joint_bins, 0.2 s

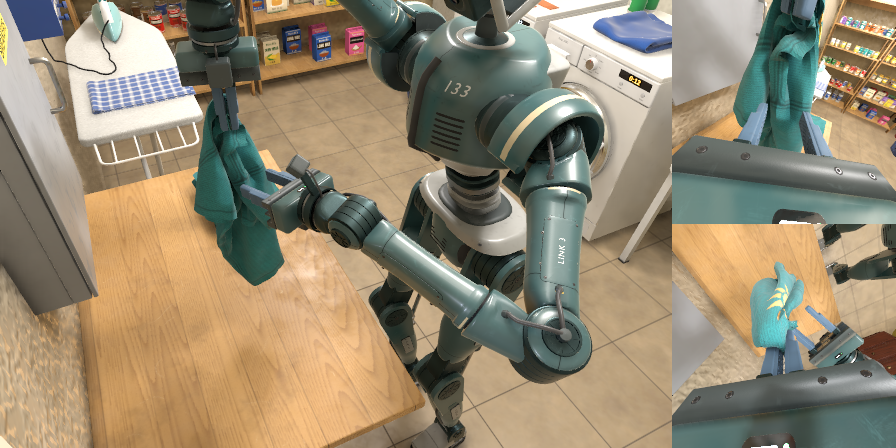R joints 137 -3 -128 54 -30 94 147, 499 -6 511, 0 1 -100, -97 26 0, 5. L joints 59 51 -58 120 -91 26 -12, 470 25 399, 39 -91 -18, -92 -39 1, 46. Torso joints 487. Base. Camera 641 690 928, -31 -67 -68, -91 42 0

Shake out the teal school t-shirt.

128 128 128 128 128 128 128 0 129 123 127 122 129 129 125 83 128 128 128 128
